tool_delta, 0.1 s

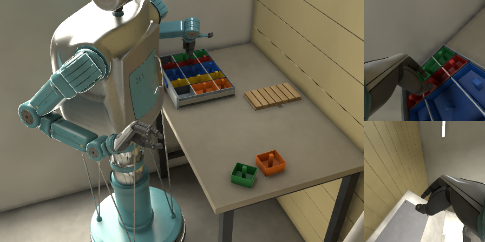R -94 816 929, 92 11 -38, 10 -99 -4, 11, tips 15 28 125, 15 65 126, 6 43 74. L 4 1008 1771, -1 100 1, 28 1 -96, 9, tips 15 -29 124, 15 -65 125, 7 -43 70. Base. Camera 1107, -2 62 78, 100 3 0

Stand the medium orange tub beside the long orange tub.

R500500500500500500501t500500500i500500500m500500499 L526534479499500521501t500501500i500500500m500500502 B500500500
